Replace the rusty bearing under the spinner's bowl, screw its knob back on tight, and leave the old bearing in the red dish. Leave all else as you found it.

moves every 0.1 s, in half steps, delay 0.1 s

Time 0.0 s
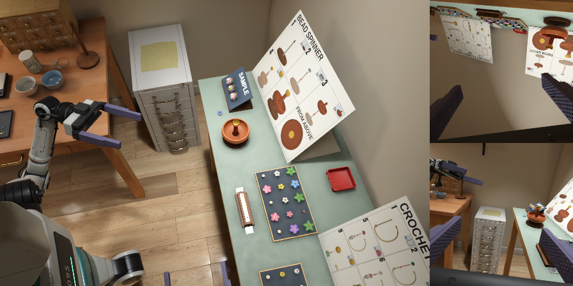C561 R478715282484507598599500516128e449745163 L430706377596507472524535591128e334760361

hold
R500496500 L500496500
R500488500e500488500 L500488500e500488500
R500476500e498474500 L500476500e500474498
R500464500e498462500 L500464500e500464498
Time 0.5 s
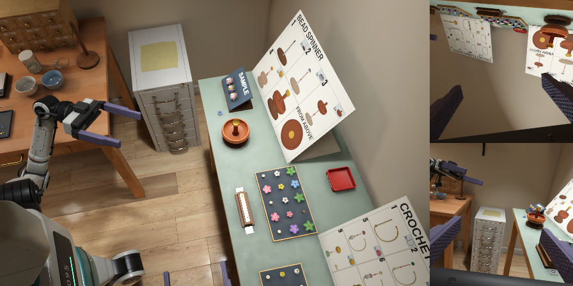C561 R478713282484507598599500516128e449744163 L430704377596507472524535591128e334759362

R500456500e502458500 L500456500e500458502
R500448500e506454501 L500446500e500452510
R500452500e504456501 L500450500e501454506
R500458500e500458500 L500458500e500458500
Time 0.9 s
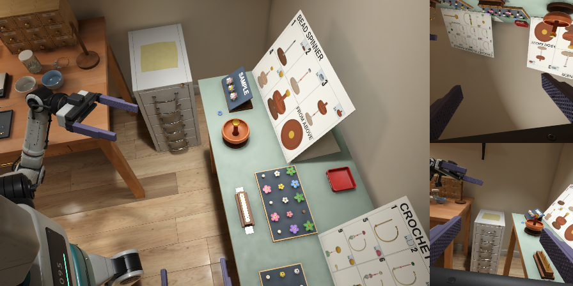C561 R478703282484507598599500516128e449735163 L430693377596507472524535591128e334750363

R500460500e500460500 L500462500e498460498
R500458500e500460500 L500460500e500460500
R500458500e500458500 L500458500e500460500
R500458500e500458500 L500458500e500460500
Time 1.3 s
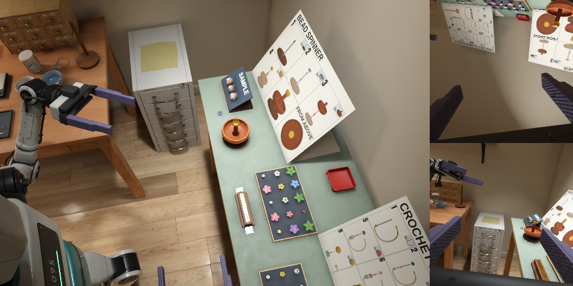C561 R478694282484507598599500516128e449726163 L430684377596507472524535591128e334741363

R500460500e500460500 L500460500e500460500
R500460500e500460500 L500462500e500460500
R500462500e498460500 L500462500e500462498
R500462500e498460500 L500460500e500460498
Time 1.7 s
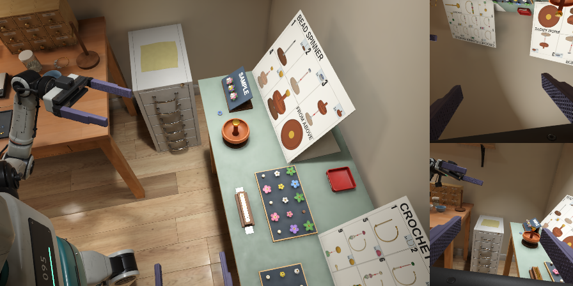C561 R478685282484507598599500516128e449717163 L430676377596507472524535591128e334732363

R500460500e500460500 L500460500e500460498
R500460500e500460500 L500460500e500460500
R500462500e498462500 L500462500e500462498
R500470500e494464501 L500470500e500466490
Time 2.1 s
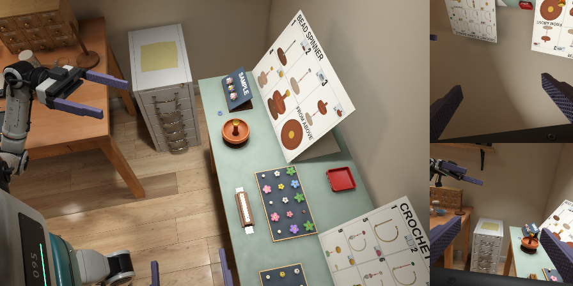C561 R478676282484507598599500516128e449708162 L430667377596507472524535591128e334723363

R500482500e494476501 L500482500e500476488
hold
hold
hold
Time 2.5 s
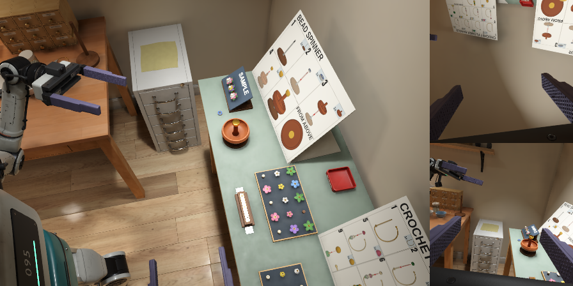C561 R478673282484507598599500516128e448703163 L430664377596507472524535591128e334718361

hold
hold
B500500502
B502500511
B506500525
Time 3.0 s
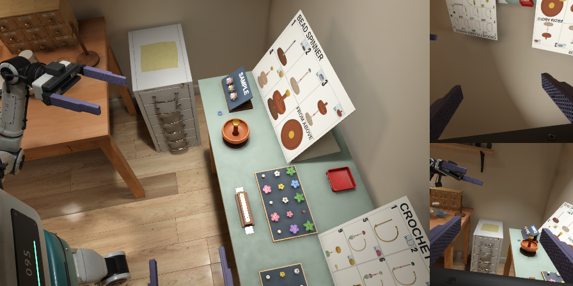C561 R478673282484507598599500516128e449703163 L430663377596507472524535591128e334718361

R502500502 B510500541
L500502502 B513501554
R500500502 B515501563
L498500502 B516501567
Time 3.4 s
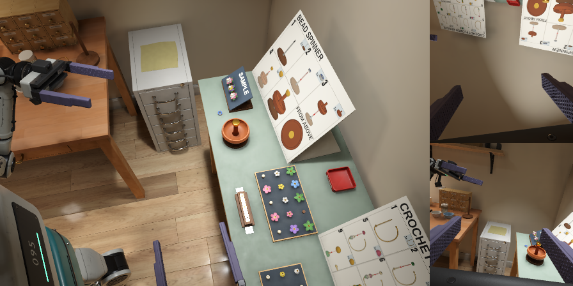C561 R479673295473507596596500527128e463703174 L420663384598507483513535593128e326718357

B516501568
B515501565
B513501559
B511501548
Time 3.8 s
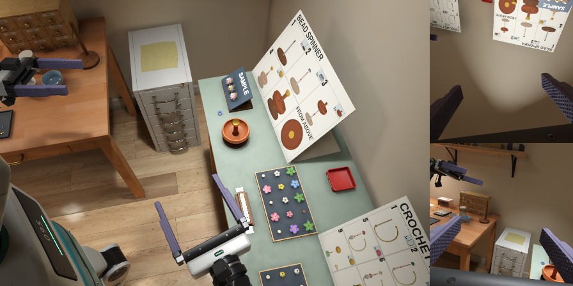C561 R476673319454507588589500547128e485703197 L400664394600507504494535593128e314718349

B508500534
L502500498 B504500518
B504500506
R501498496 L502498498 B514500503
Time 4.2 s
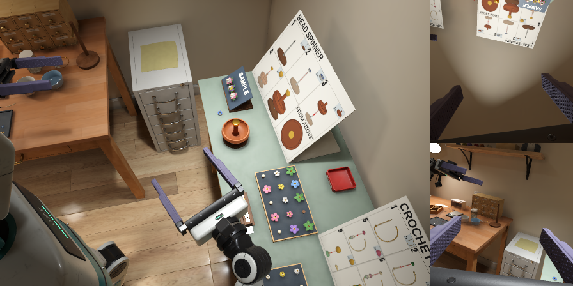C561 R472673332444507583583500556128e496703212 L388664398599507515484535592128e308718343

B530500506
B544500510
B553500512
B556501513
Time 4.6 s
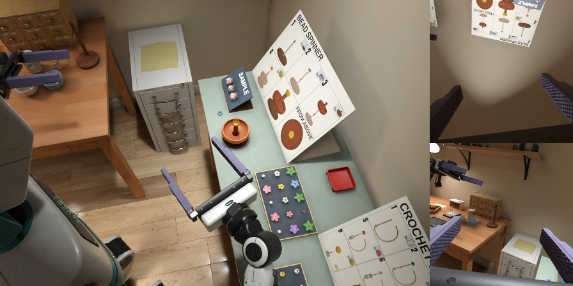C561 R479673341443507582582500557128e504703221 L394663406598507516482535592128e314718350

B553501513
R500500502 B546501512
B534500509
B519500505
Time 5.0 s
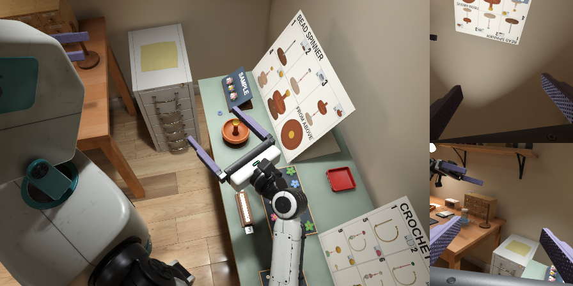C561 R492673362440507579580500561128e522703243 L405664423598507520479535591128e327718364

hold
hold
hold
hold
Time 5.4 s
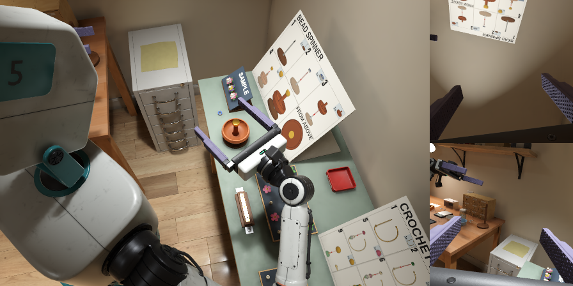C561 R495673366439507579579500561128e525703247 L407663426598507521478535591128e330718367

hold
hold
R502506498500504502500 L511506496501504504500
R509514497499508504500 L524512492505508509500
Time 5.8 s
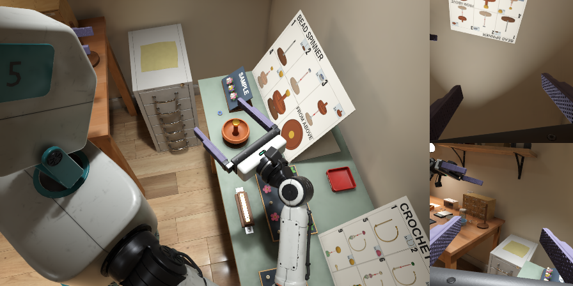C561 R495673366439507579579500561128e525703247 L407663426598507521478535591128e330718367

R515522494501516506500 L541520486510512514500
R520532491501524508500 L556528480513518520500
R524540490502528510500 L564532478516522525500
R528544490502528512500 L566536478516522525500
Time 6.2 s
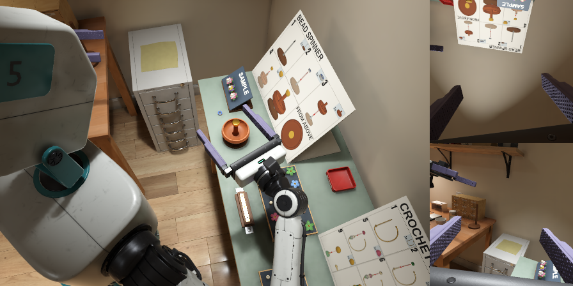C561 R498678365449504586586504551128e520704239 L416668423598516512484527595128e328715372

R528544488500528514500 L566536478516522525500
R528544488500530512500 L566534478516522525500
R528544488502530512500 L566534478515522523500
R528544488502528512500 L564534478515522523500
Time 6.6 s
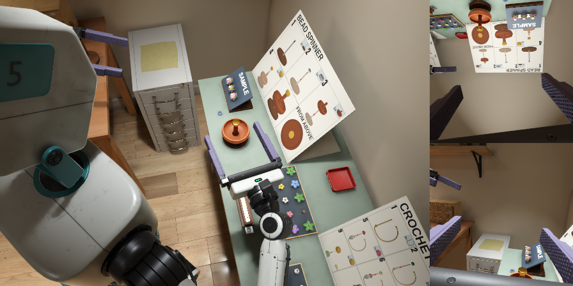C561 R505689362471499596595513529128e505708226 L432676418593536497499511599128e325701388

R526542488500528510500 L562532479515520523500
R524540488500526510500 L558530481515520523500
R522538487500524510500 L551528484513518520500
R522534489500522510500 L547526487512516516500e542464553
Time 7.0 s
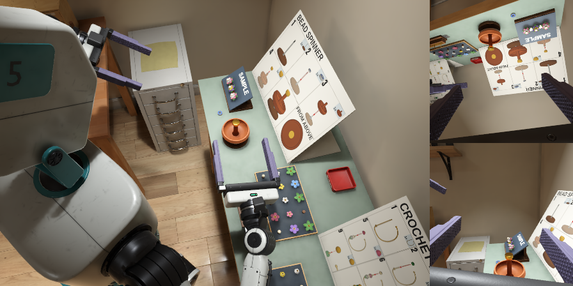C561 R510697360489497599597520511128e497710221 L444683414585551488512503599128e325687400

R520534489498522510500 L546524489512514516500e575516548
R522538491498524510500 L553528484513518518500e597528550
R519542495498526510500 L560532481515520523500e609512552
R514544500496528510500e612422495 L562534481516522525500
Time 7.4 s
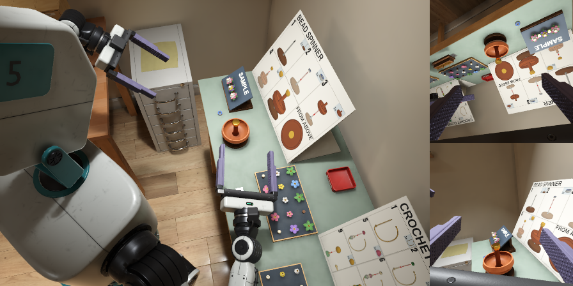C561 R514704357507497600596527494128e490710218 L455689411576563484525496597128e340685411

R512548502491530509500e597446517 L564532482518522525500
R509552507483530507500 L562534481516522525500
R498550516481526507500 L560532481517522523500
R488546526477524504500 L561532483517522523500
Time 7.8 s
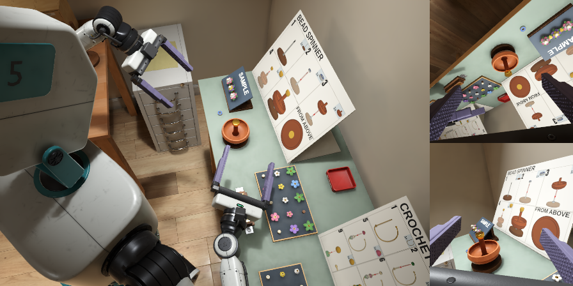C561 R517715358529504596590532471128e507701220 L468697407558579481542491590128e366685420

R479542533475520502500 L561532483516522525500
R472538538472516500500 L559532485516520525500
R467536541470514499500 L559532485517520523500
R465532545469512501500e456572600 L561532485517522523500
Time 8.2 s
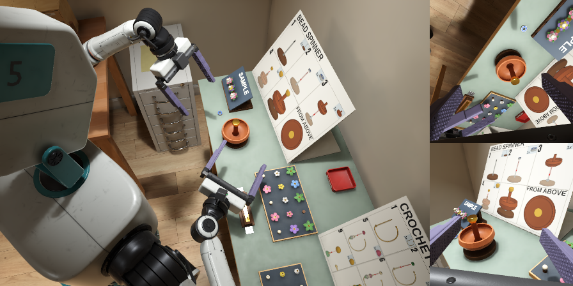C561 R513724365544521587583526451128e505715235 L482704403539590483559490580128e390680420

R462530547469512501500e447564607 L561530485517522523500
R462528547472512500500e448550611 L561530485517522523500
R463528545472512500500 L561530485517522523500
R465526541471512502500 L561530485517520523500
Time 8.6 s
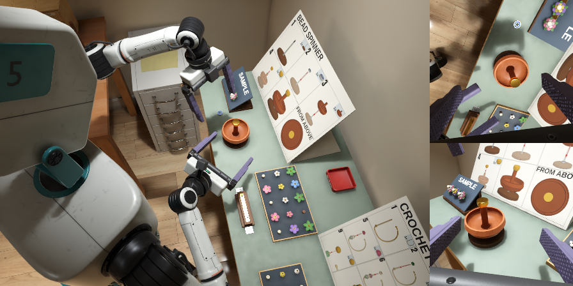C561 R503732377553541574577512437128e491731264 L497712399516598490575494566128e418670410

R468522537474510500500 L559526487515520521500
R475518529480506501500 L544520491512516514500
R483512518488504502500 L529514494509510507500
R491504509 L514506498504504503500
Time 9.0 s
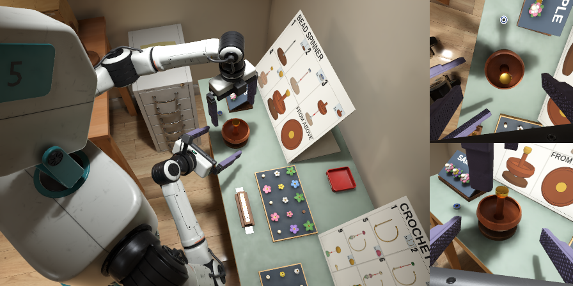C561 R498736383558553562573501431128e484733278 L507716397501600498583500556128e432665399

hold
R500500500500500500500 L502500500
hold
L500500500500500500500
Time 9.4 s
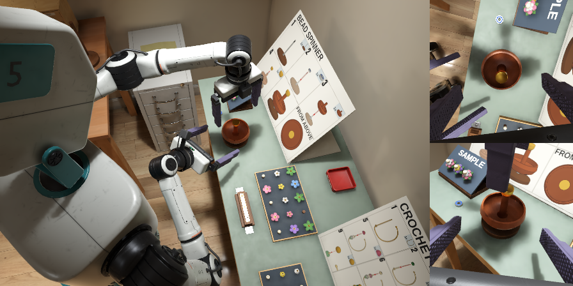C561 R496737384558555560572500431128e482733281 L508717397500600500584500554128e435663396

L500500500
R504504503500500498486 L500504498500500500460
R509510507502500498500 L500510498500500500460
R518522517505500495500e515496494 L500520500500500500460
R528536527507500493500e519496493 L500532500500500500460
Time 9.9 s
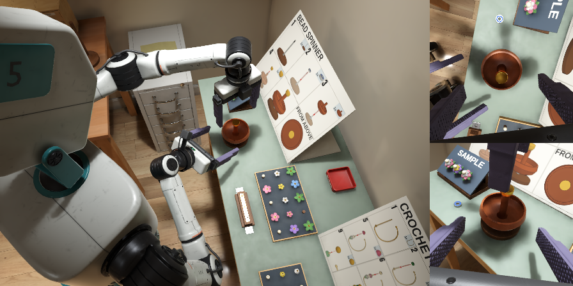C561 R498739386559552561572500431114e484732280 L509719397500600500584500554096e435665396

R535542536509500493500e517496497 L500538500502500500460
R537540536507500495500e515496504 L500536500502500500460
R533534534e513494510 L500530500500500500476
R528526527e510496514 L500528500
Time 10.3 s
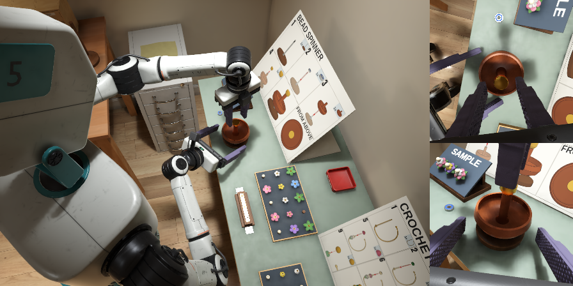C561 R505747393561547563572500430114e486732280 L509726397500600500584500554041e434668396

R519518521500500500500e508496511 L500522500
R514512514 L500518498
R509506509 L500512500
R503504505
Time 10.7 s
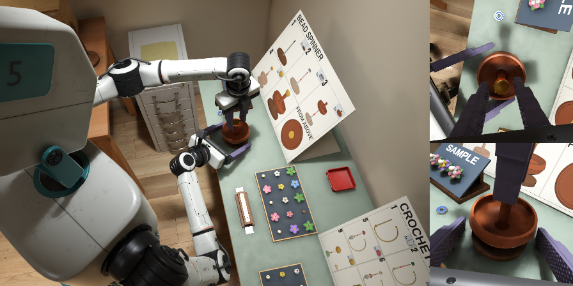C561 R510751397562547563572500430114e488731283 L509731397499600500584500554041e434671396

hold
L500500500
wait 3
R500500498
hold
hold
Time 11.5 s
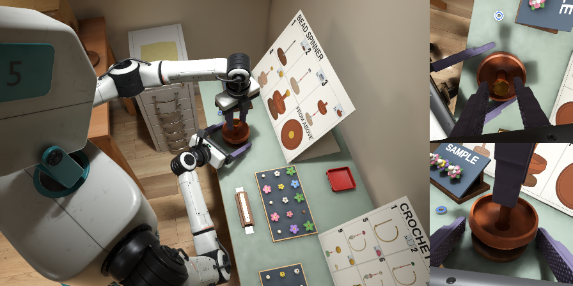C561 R510751397561547563572500430114e488731283 L509731397500600500584500554041e434671396

hold
R500500500500500500460 L500500500500540500493
R500500500500500500460 L500500500500578498500
R500500500500500500460 L500500500500592498500
R500500500500500500469 L500500500500594500500
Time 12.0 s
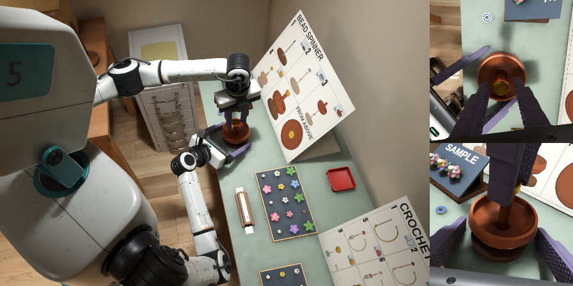C561 R510751397561547563572500430101e488731283 L509731397500600501596500528041e434670397

L500500500500594502500
L500500500500594502500
L500500500500592500500e500500500
L500500500500592500500
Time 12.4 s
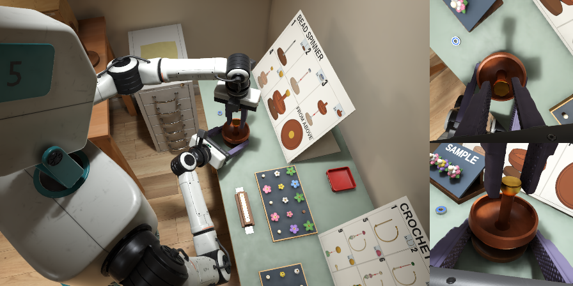C561 R510751397561547563572500430089e488731283 L508731397500600500591500458034e434668397

L500500500500594500500
L500498500500588500500
L500500500500554500500
L500500500500518500500
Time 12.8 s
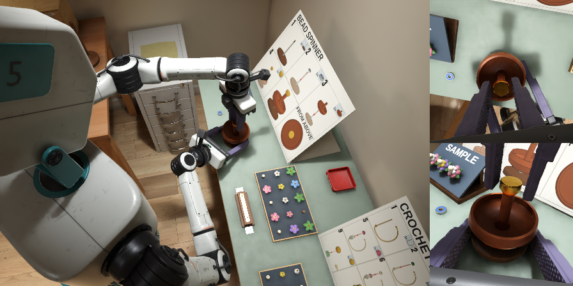C561 R510751397561547563572500430089e488731283 L509731397500600500544500410034e433668397

hold
hold
hold
L500500500500500500467
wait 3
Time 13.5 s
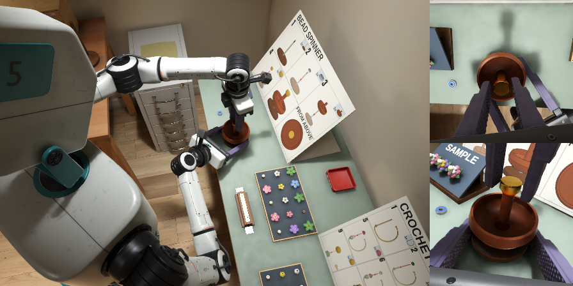C561 R510751397561547563572500430089e488731283 L509731397500600500536500407034e433668397

hold
hold
L500500500500492500500
L500500500500454500500
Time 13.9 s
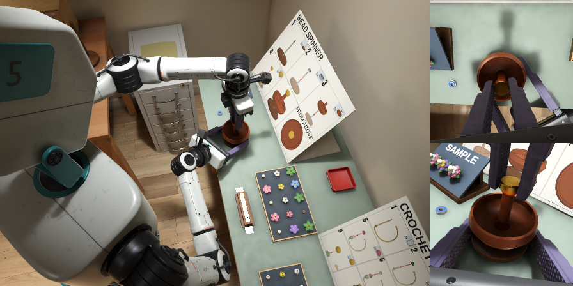C561 R510751397561547563572500430089e488731283 L509731397500600500537500407024e433668397

L500500500500412500500
L500500500500392500500
L500500500500390500500e501512496
L500500500500390500500
